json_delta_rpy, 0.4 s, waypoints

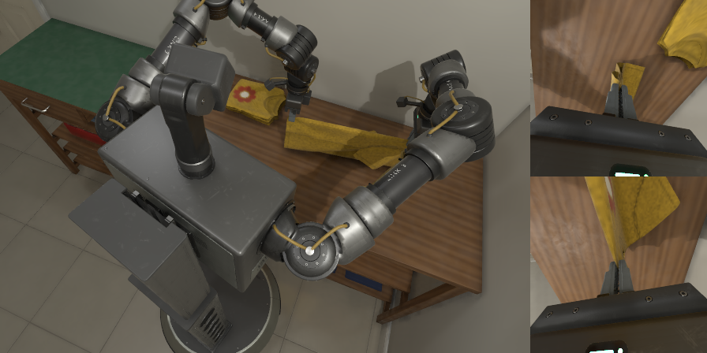R 644 -323 179, -1 0 -100, 93 37 -1, 4. L 499 37 179, 0 0 -100, 92 38 0, 3. Base. Camera -163 -285 942, 46 28 -84, 58 -81 4

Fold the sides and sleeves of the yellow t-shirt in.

{"right": {"position": {"x": -7.2, "y": -3.5, "z": -3.0}, "rotation": {"roll": 0.1, "pitch": -0.2, "yaw": -0.1}, "grip": 0.01}, "left": {"position": {"x": -7.9, "y": -3.3, "z": -3.7}, "rotation": {"roll": -0.2, "pitch": 0.2, "yaw": -0.5}, "grip": 0.01}}
